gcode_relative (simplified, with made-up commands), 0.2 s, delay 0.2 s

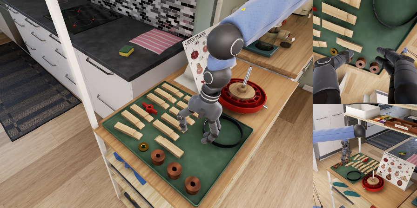R 615 -71 141, 6 9 -99, -85 -52 -10, 64, tips 0 -44 177, 15 42 178, -15 42 178. Base. Camera 295 296 736, 61 -38 -69, -53 -85 -1

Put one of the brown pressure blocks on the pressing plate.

G91 G1 X-12.5 Y42.3 Z-18.7 A-2.4 B1.2 C8.3 S64.1
